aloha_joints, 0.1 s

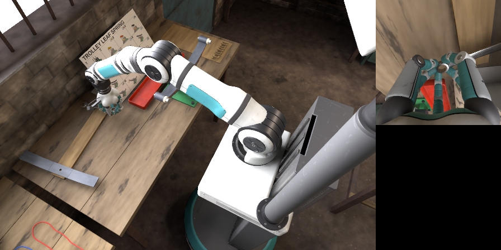R joints 2 66 63 0 55 64, 726 -27 912, -6 -1 -100, 41 -91 -2, 19, tips 0 -14 144, 23 -8 146, 15 21 147, -8 11 144, -10 -3 144. Torso joints 810. Base. Camera 75 448 1923, 25 -47 -85, -89 -46 0
[0.039, 1.147, 1.096, -0.008, 0.953, 1.110, 0.12, 0.000, -0.014, 0.144, 0.023, -0.008, 0.146, 0.015, 0.021, 0.147, -0.008, 0.011, 0.144, -0.010, -0.003, 0.144, 0.810, 0.000, 0.000, 0.000]

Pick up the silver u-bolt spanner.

[0.039, 1.144, 1.102, -0.007, 0.945, 1.109, 0.03, 0.001, -0.002, 0.138, -0.002, 0.004, 0.129, 0.001, -0.004, 0.130, 0.005, -0.002, 0.134, 0.005, 0.003, 0.134, 0.810, 0.000, 0.000, 0.000]
